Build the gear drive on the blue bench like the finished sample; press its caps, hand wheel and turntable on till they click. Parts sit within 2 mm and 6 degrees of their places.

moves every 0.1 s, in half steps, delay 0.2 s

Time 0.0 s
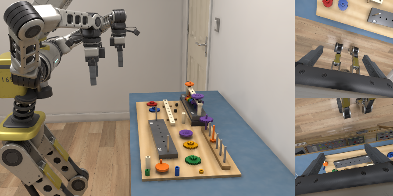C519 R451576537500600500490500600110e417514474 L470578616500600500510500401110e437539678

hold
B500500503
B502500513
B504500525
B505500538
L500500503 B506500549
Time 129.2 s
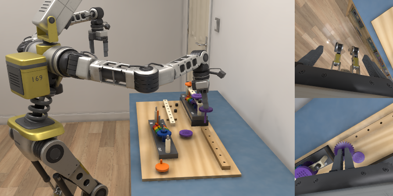C519 R562610560517598496479500402006e500568514 L436578671500600500570500429110e372539700

R428448436502488501500
R421462432500486503500e434480421
R417470428499486502500e426486425
R417474428499486502500e419488432
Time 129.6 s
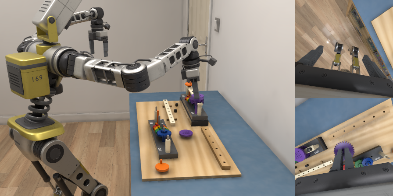C519 R549598550518598498486501401006e492564503 L436578671500600500570500429110e372539700

R417480428499486502500e411490436
R417498428499484502500e403498440
R421518432502486501500
R436554445502488501500
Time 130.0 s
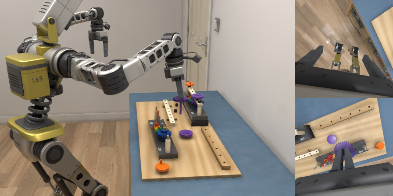C519 R529593532518598499498499400006e469561486 L436578671500600500570500429110e372539699

R454584462499492502500
R478592480
R492586491500498500500e481508495
R497564498
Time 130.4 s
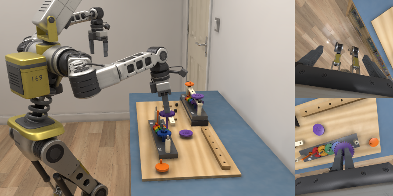C519 R519606524518598500504499400006e455561480 L436578671500600500570500429110e372539700

R500540500
R500518500
R500506500
hold
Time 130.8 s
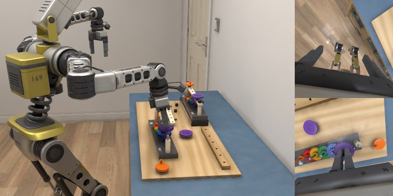C519 R519618523518598501505500400006e452562479 L436578671500600500570500429110e372539700

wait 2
R500504500
R499508502
R499512502
R500512500
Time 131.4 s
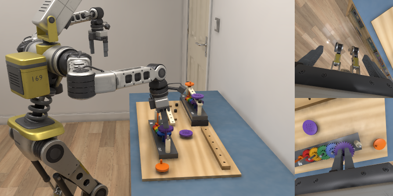C519 R519619523518598501505500400006e452562479 L436578671500600500570500429110e372539700

R500510500
R500510500
R500510500
R500510500
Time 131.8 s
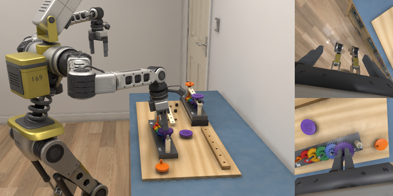C519 R519622524518598501505500400006e452561479 L436578671500600500570500429110e372539700

R500512500
R500512500
R500510500
R500510500
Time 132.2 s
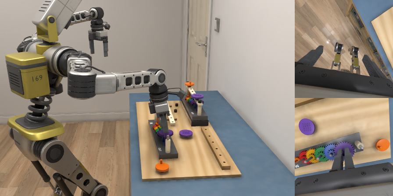C519 R519624524518598501505500400006e452561479 L436578671500600500570500429110e372539700

hold
hold
R500500500
hold
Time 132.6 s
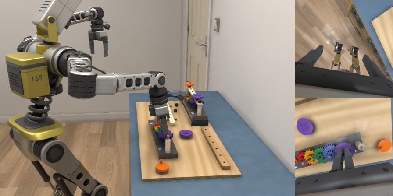C519 R519626524518598501505500400006e452561479 L436578671500600500570500429110e372539700

R500500500500500500512
hold
hold
hold
R500498500
